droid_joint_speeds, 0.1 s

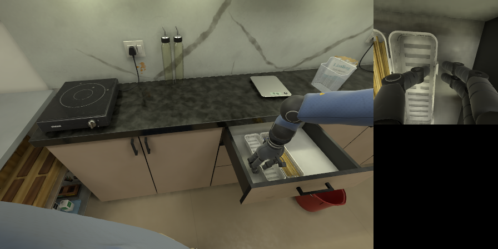R joints 102 19 -123 112 -60 0 46, 651 -26 665, 0 0 -100, -68 73 0, 24, tips 0 -24 177, 15 23 178, -15 23 179. Torso joints 544. Base. Camera 124 41 1362, 58 39 -71, 55 -83 0

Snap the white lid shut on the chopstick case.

[0.00, 0.00, 0.00, 0.00, 0.00, 0.00, 0.00, 0.88, 0.000, 0.056, 0.001, 0.000, -0.051, 0.001, 0.000, -0.061, 0.001, 0.000, 0.000, 0.000, 0.00]
